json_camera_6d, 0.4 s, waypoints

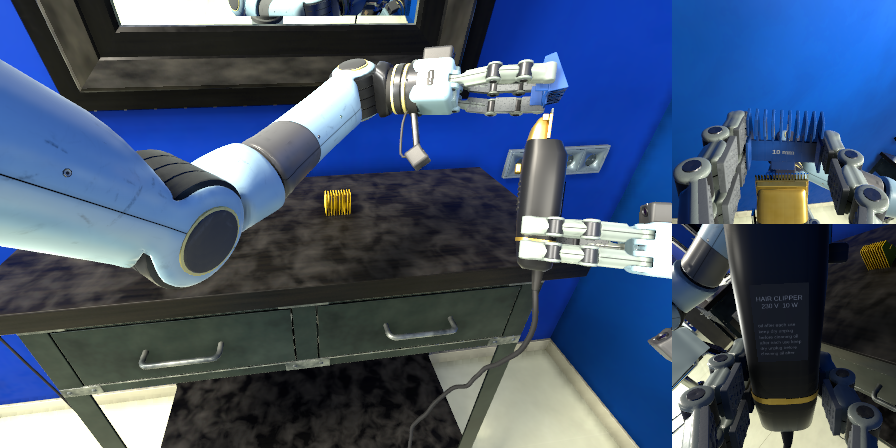R 218 17 388, -91 -9 41, 41 7 91, 39. L 237 -160 390, 91 12 -40, -40 -1 -92, 49. Camera 362, 0 -84 -54
{"right": {"position": [0.218, 0.017, 0.388], "rotation": [0.111, -0.993, 0.030, 0.407, 0.073, 0.911], "gripper": 0.039}, "left": {"position": [0.237, -0.160, 0.390], "rotation": [0.116, -0.992, -0.039, -0.402, -0.011, -0.916], "gripper": 0.049}}

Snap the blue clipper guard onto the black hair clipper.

{"right": {"position": [0.218, 0.016, 0.387], "rotation": [0.110, -0.994, 0.026, 0.407, 0.069, 0.911], "gripper": 0.030}, "left": {"position": [0.244, -0.156, 0.387], "rotation": [0.115, -0.992, -0.055, -0.400, 0.005, -0.917], "gripper": 0.040}}
